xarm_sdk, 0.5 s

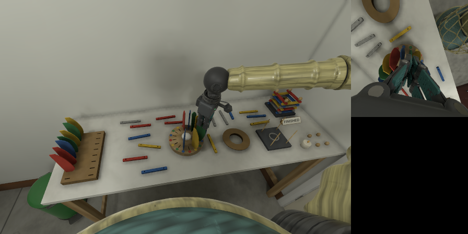R 542 -260 197, 6 5 -100, -63 77 0, 2. Base. Camera 128 -22 730, 66 -18 -73, -26 -97 0
arm.set_servo_cartesian([542.5, -260.0, 197.4, -179.9, 4.4, -140.7])
arm.set_gripper_position(18)
base.move(0.0, 0.0, 0.0)

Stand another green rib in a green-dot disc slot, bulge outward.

arm.set_servo_cartesian([543.0, -258.5, 188.9, -179.9, 4.4, -140.7])
arm.set_gripper_position(0)
